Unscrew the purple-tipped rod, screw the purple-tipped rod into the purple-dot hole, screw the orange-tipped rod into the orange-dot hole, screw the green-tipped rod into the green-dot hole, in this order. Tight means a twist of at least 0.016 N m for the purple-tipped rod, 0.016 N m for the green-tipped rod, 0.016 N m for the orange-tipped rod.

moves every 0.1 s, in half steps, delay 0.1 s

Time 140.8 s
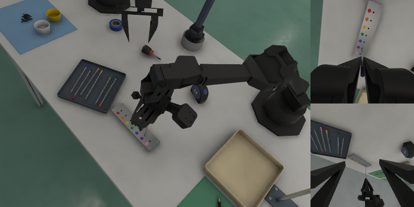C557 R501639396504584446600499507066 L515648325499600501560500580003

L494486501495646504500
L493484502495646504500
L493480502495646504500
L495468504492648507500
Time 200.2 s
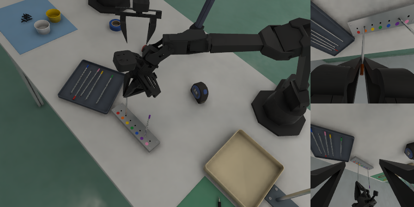C557 R500641396502586450600499504066 L495644343449582475546501411003

L499488492
hold
L499490494
hold
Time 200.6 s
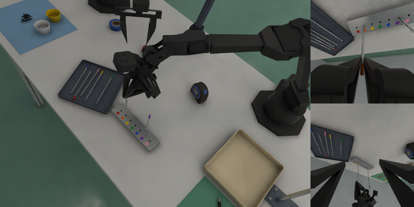C557 R500641396502586450600499504066 L495644342449582475546502411003

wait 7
L499492494
hold
L500492493
hold
hold
hold
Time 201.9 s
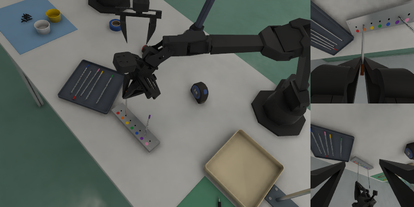C557 R500641396502586450600499504066 L495644341448582475546502411003

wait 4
L501492496
L501494496
hold
L499494494
L501494496
hold
hold
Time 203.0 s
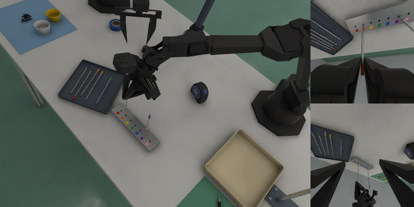C557 R500641396502586450600499504066 L495644341448582475546502411003

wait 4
L500462497501500506500
L498436499500500510500
L500432503499500512500
L500434507496500512500
L500436510492500514500
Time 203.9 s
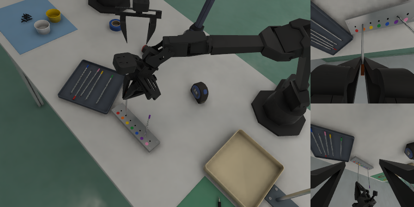C557 R500641396502586450600499504066 L495644341449582475546502411004

L502438514489502514500
L503440512489502514500
L503442510
L502442507495500514500
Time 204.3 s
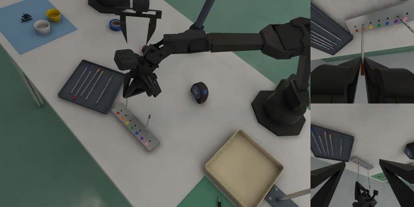C557 R500641396502586450600499504066 L495644342448580471546498411003

L499440504
L499440504498500513500
hold
hold
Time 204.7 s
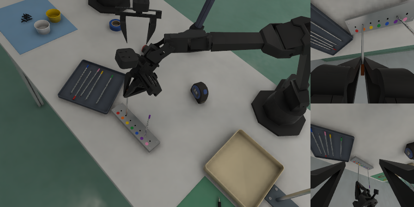C557 R500641396502586450600499504066 L495644343448580470546497411003

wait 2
L498466499498500509500
L496488495499500504500
L496492495
L495492494
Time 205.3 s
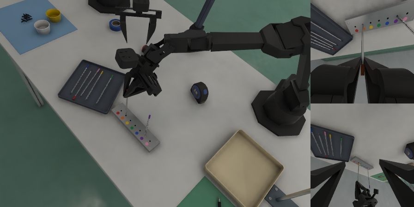C557 R500641396502586450600499504066 L495644343447579470546497411003

hold
L496492495
L497488498
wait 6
L499466502500500507500
L500448503499502512500
L500446503499506512500
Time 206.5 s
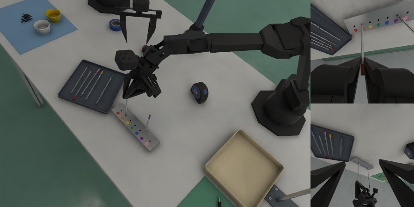C557 R500641396502586450600499504066 L495644342447579470546497411004

L502446501499510512500
L500448500497518510500
L499450502497528510500
L500452503498540509500
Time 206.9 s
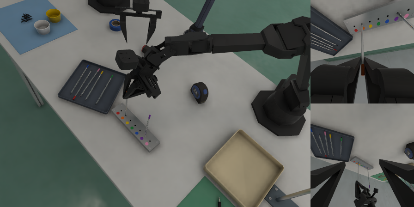C557 R500641396502586450600499504066 L495644342445579473539496408004

L500456503498552509500
L500472503499564504500
L499486502499574502500
L499490502500584500500
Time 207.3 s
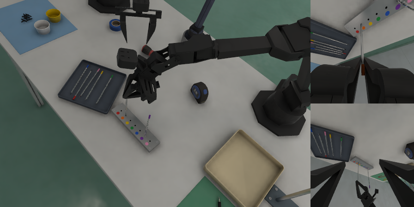C557 R500641396502586450600499504066 L495644343440579492506494400003

L499490502502592501500
L498490503502600501500
L498488503503604502500
L500486503504602505500
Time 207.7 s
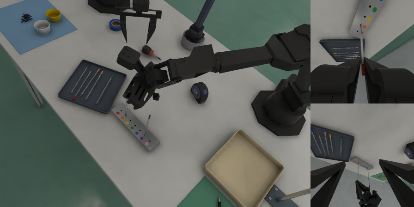C557 R500641396502586450600499504066 L495645344445580523453493412003

L503484502505592506500
L504484501505572506500
L503484500504552505500
L502484497501530506500
